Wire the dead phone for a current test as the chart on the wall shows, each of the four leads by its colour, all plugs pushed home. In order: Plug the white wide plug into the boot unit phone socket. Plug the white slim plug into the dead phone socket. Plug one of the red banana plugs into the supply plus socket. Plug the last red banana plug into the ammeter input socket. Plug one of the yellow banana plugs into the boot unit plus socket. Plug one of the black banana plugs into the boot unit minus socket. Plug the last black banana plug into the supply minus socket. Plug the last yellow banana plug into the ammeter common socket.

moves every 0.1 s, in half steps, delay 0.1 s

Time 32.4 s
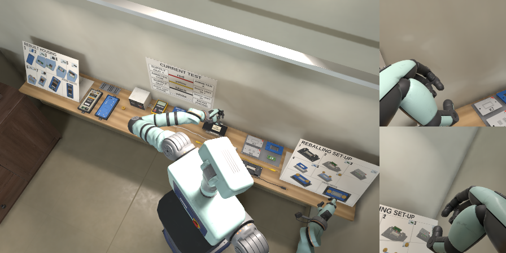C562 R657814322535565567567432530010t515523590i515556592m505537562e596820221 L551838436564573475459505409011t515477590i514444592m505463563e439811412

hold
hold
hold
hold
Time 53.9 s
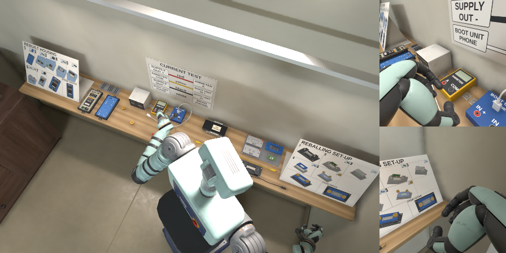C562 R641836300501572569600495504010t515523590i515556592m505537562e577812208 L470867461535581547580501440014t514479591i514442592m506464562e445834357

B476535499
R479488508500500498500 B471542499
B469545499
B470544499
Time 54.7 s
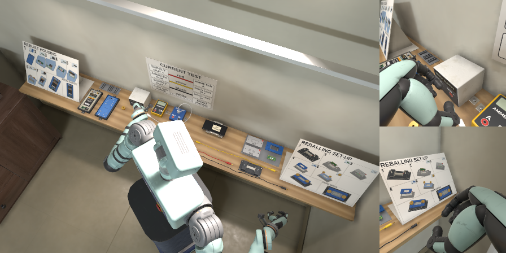C562 R604835315502573569600494504010t515523590i515556592m505537562e541812222 L434868476536581547580500439014t514479591i514442592m506464562e410834372

hold
hold
hold
hold
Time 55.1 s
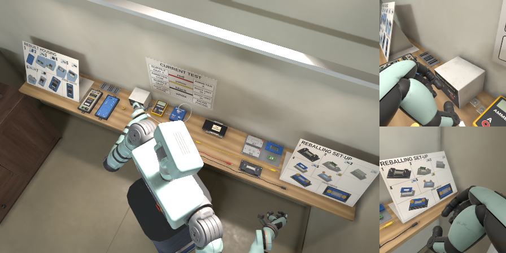C562 R605836314501572569600495504010t515523590i515556592m505537562e540812222 L435867475535581547580501440014t514479591i514442592m506464562e409834372

hold
hold
hold
hold
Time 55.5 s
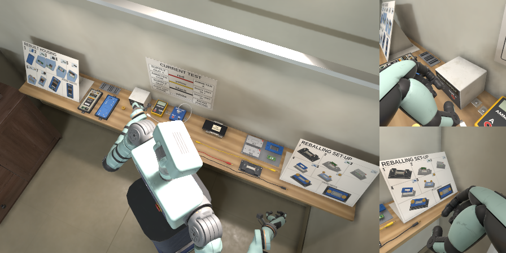C562 R604836315501572569600495504010t515523590i515556592m505537562e539812222 L433867476536581547580500440014t514479591i514442592m506464562e408834372

L515526511t500501500i500499500e496500519
L521556524e503508532
L520572527e518518529
L517580523e529524523
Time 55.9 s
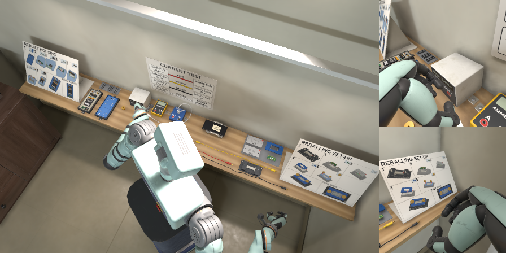C562 R605836314501572569600495504010t515523590i515556592m505537562e539812222 L436873478535581547580501440015t514480591i514441592m506464562e409835376

L514578520e531524520
L513572516e528520519
L510560510
L509546506
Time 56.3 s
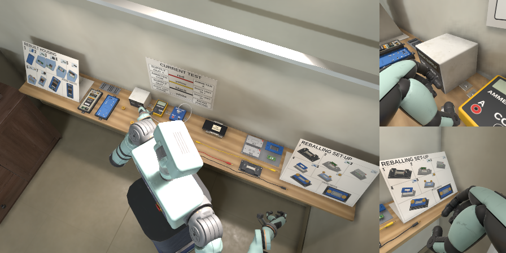C562 R604836314501572569600495504010t515523590i515556592m505537562e539812222 L439891483535581547580500440016t514480591i514441592m506464562e415840381

L505536503
L503528504
L501522504
L500516500
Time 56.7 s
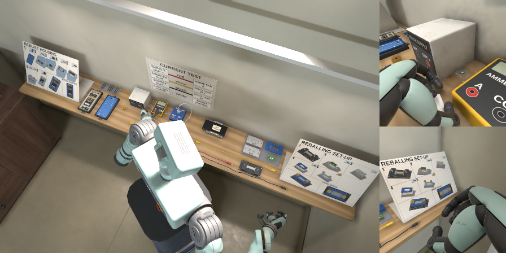C562 R604836314501572569600495504010t515523590i515556592m505537562e539812222 L440900484535581547580500439016t514480591i514441592m506464562e419843383

L496508491
L492500479e480490490
L490500473e471484490
L488500474e478486484
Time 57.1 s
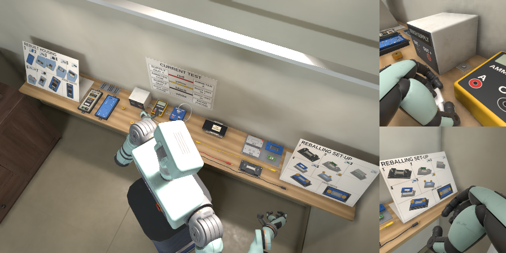C562 R604836314501572569600495504010t515523590i515556592m505537562e539812222 L439902481535581547580500440016t514480591i514441592m506464562e418842382

L488500474t499500500m499499500e486490480
L491498475e482488483
L491498475e477484488
L491500475
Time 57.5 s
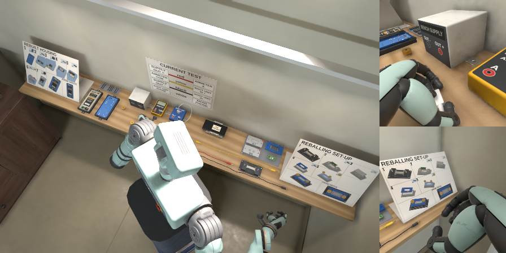C562 R604836314501572569600495504010t515523590i515556592m505537562e539812222 L437903475535581547580500440016t514480591i514441592m505463562e414839378

L489500476
L492496479
L498488492i500501500
L501474506m501500500
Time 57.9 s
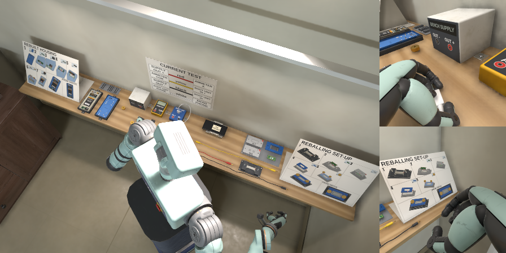C562 R604836314501572569600495504010t515523590i515556592m505537562e539812222 L435902470535581547580500440016t514480591i514441592m505463562e412837373

L496448501
L489426488e463466481
L486418482e459460478
L486424482i500499500e466462476
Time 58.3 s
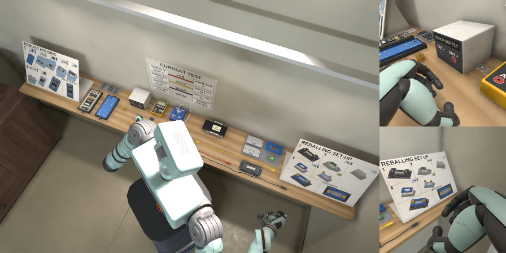C562 R604836314501572569600495504010t515523590i515556592m505537562e539812222 L434892469535581547580500440016t514480591i514442592m505463562e407833371

L492452489
hold
hold
hold
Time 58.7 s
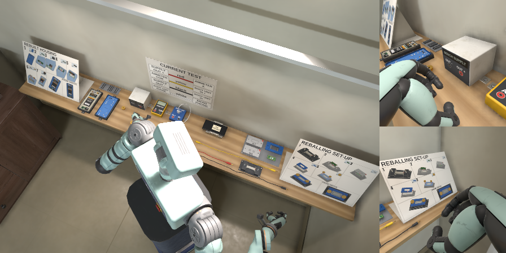C562 R604836314501572569600495504010t515523590i515556592m505537562e539812222 L431881466535581547580500440016t514480591i514441592m506463562e402827368

hold
hold
L500498500
L498498500
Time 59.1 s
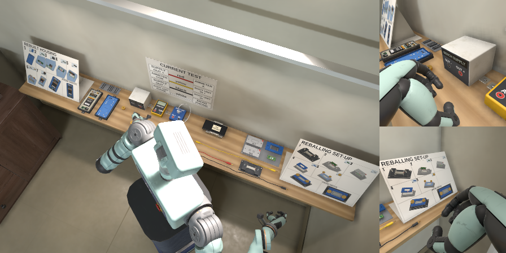C562 R604836314501572569600495504010t515523590i515556592m505537562e539812222 L432882466535581547580500440016t514480591i514441592m506463562e402827368

hold
hold
hold
L502498502498516500500t500499500i500501500
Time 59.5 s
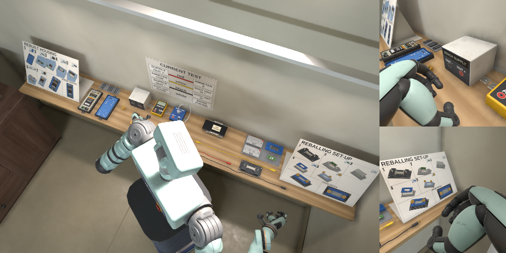C562 R604836314501572569600495504010t515523590i515556592m505537562e539812222 L431882466535581547580500440016t514480591i514441592m506463562e402827367

L500498500498532500500t501494498i501506498m500501499
L498500500500538500500t500498500i500502500m500501500
L498498500500538500500t501495498i501505498
L498498498500538500500t501490497i502510496m500500498e454442534
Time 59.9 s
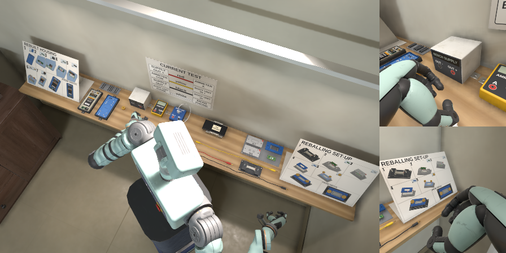C562 R604836314501572569600495504010t515523590i515556592m505537562e539812222 L431882465546581536561500421010t514477590i515444591m506464562e392817372

L500498498500538498500t500501500i500501500m500500501
L502498498498538498500t500496499i500505499m500500499
L500498498498538500500t500506502i499494503m500500502
L500498498500538500500
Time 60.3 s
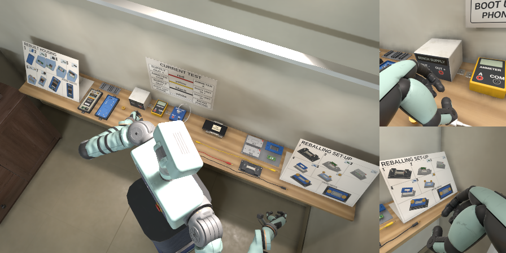C562 R604836314501572569600495504010t515523590i515556592m505537562e539812222 L431882464554581523539500408004t514473589i515449590m506464562e386808379

L499498496500538500500i499495502
L499498496500538500500t500502501
L499498496500538500500
L501498496498536500500
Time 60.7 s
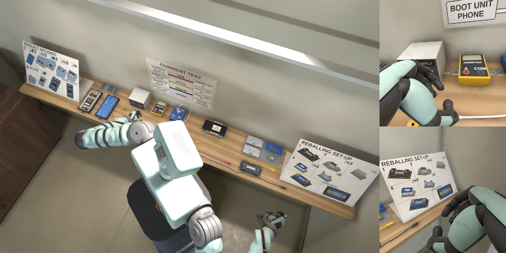C562 R604836314501572569600495504010t515523590i515556592m505537562e539812222 L431882463558581507511500401011t515477590i514444592m506464563e382800387

L501498496498536500500
L501498494500538500500
L503498493500538498500
L503498493498538498500
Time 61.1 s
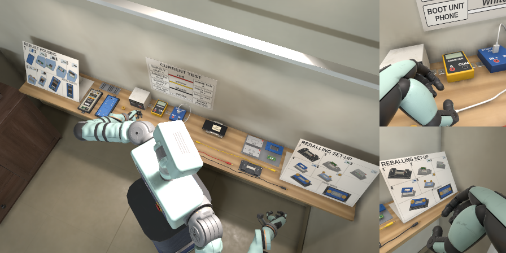C562 R604836314501572569600495504010t515523590i515556592m505537562e539812222 L431882460558581490482500402011t515477591i514444592m506464563e381795396

L501498494498538500500
L501498494500536500500e507494533
L503498493500536500500
L503498493500538500500
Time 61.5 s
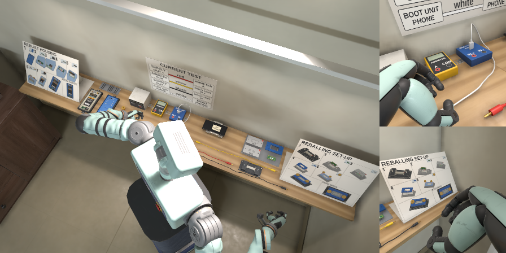C562 R604836314501572569600495504010t515523590i515556592m505537562e539812222 L431882458553581474455500411011t515477591i514444592m506464563e383792405

L503498493498538500500
L505498493498538500500
L505498493500538502500
L503498493500536502500
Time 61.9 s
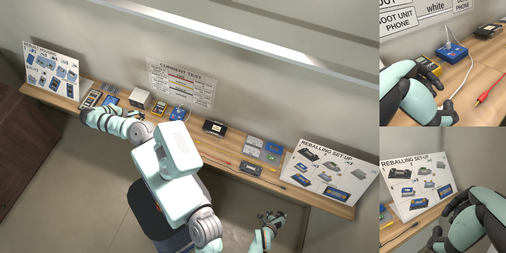C562 R604836314501572569600495504010t515523590i515556592m505537562e539812222 L431882456541581458428500430011t515477591i514444592m506464563e387792415

L504498491498536500500
L504498491498538500500
L503498493500538500500
L505498493500538500500
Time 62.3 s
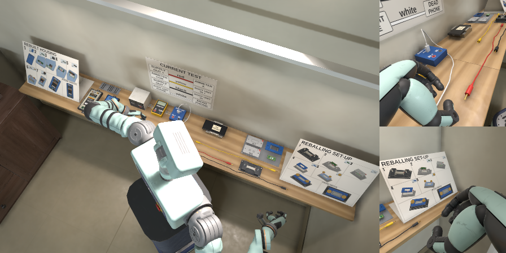C562 R604836314501572569600495504010t515523590i515556592m505537562e539812222 L431882454529581449413500451011t515477591i514444592m506464563e390792421

L506498491500538502500
L505498493498538502500
L505498493498538500500
L507498492500536500500
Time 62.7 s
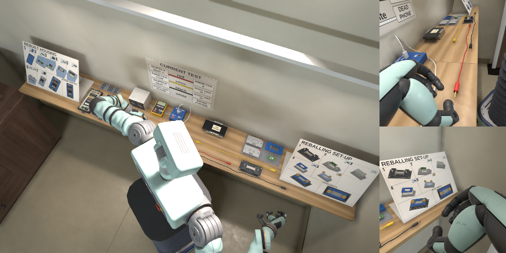C562 R604836315501572569600495504010t515523590i515556592m505537562e539812222 L431883451511581442402500482011t515477591i514444592m506464563e396793430

L507498492500536500500e518508519
L507498492500538500500e521506522
L507498492498538502500e524502526
L507498492498538502500
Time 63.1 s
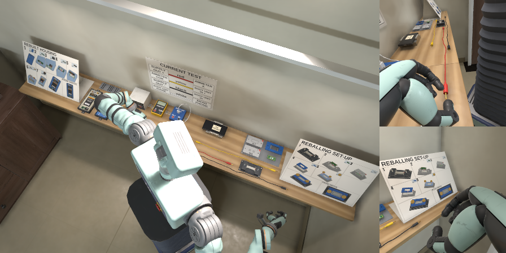C562 R604836315501572569600495504010t515523590i515556592m505537562e539812222 L431883450496581441400500507011t515477591i514444592m506464563e399794434

L507498494500538500500
L507498494500536500500
L507498494500536500500
L509500496500538500500
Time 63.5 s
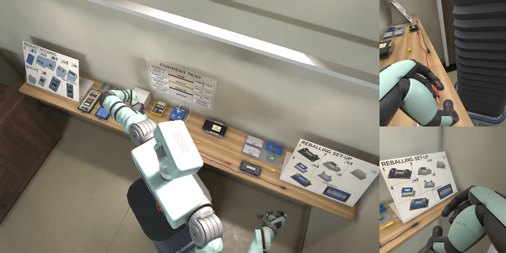C562 R604836315501572569600495504010t515523590i515556592m505537562e539812222 L432883448480581445406500535011t515477591i514444592m506464563e404794439

L509500496500538500500
L510498498500536502500
L510500498500536502500
L510500498500538500500
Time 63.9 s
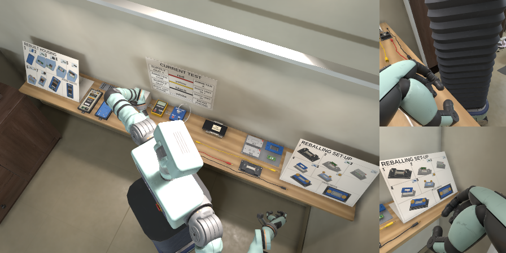C562 R604836315501572569600495504010t515523590i515556592m505537562e539812222 L433884448464581453420500560011t515477591i514444592m506464563e409795443

L510500500500538500500
L511500502500538500500
L511502504500538500500
L511502506500536502500
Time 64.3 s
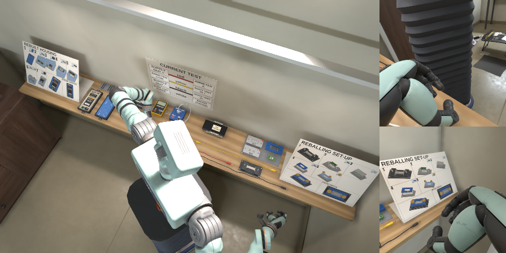C562 R604836315501572569600495504010t515523590i515556592m505537562e539812222 L434885449453581466441500581011t515477591i514444592m506464563e414796447

L511502506500536502500
L512502508500538500500
L514502507500538500500
L514504509500536500500
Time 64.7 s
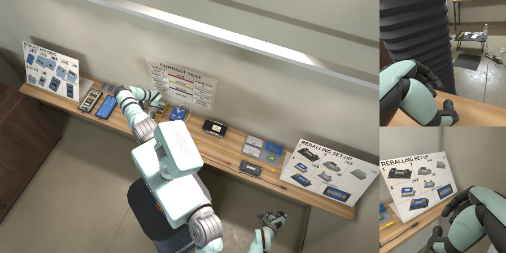C562 R604836315501572569600495504010t515523590i515556592m505537562e539812222 L436886451444581481467500594011t515477591i514444592m506464563e420797450

L513506512500536500500
L513506514500538500500
L514508518500538500500
L514510518500536502500
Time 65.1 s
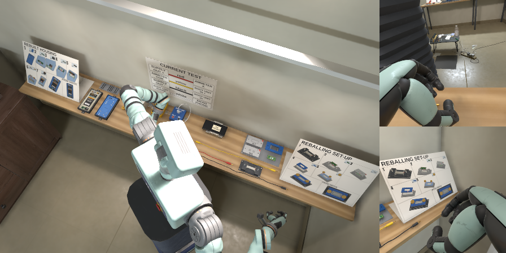C562 R604836315501572569600495504010t515523590i515556592m505537562e539812222 L439888454442581497495500600011t515477591i514444592m506464563e426800453

L514512520500536502500
L513516522500536500500
L510520520500532500500
L504512511500520500500
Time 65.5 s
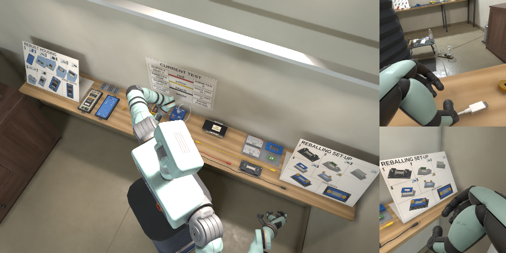C562 R604836315501572569600495504010t515523590i515556592m505537562e539812222 L442892460442581513523500597011t515477591i514444592m506464563e433803455

hold
L500498500
hold
L496500501
L477510507
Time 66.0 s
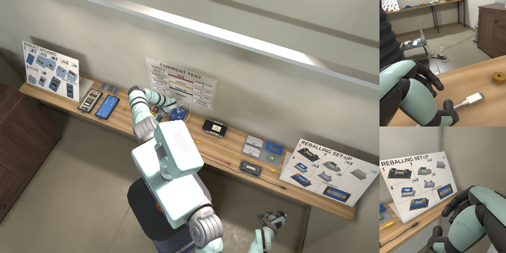C562 R604836315501572569600495504010t515523590i515556592m505537562e539812222 L442893461443581516528501596011t515477591i514444592m506464563e436804455

L458520513
L457524511502500500500
L467524509
L481522506
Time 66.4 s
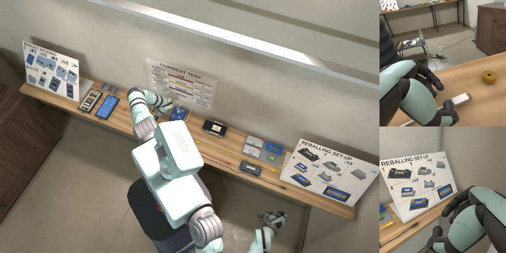C562 R604836315501572569600495504010t515523590i515556592m505537562e539812222 L435897463443581516528500596011t515477591i514444592m506464563e434806453

L488520502
L494516501
L498510500
L500504498
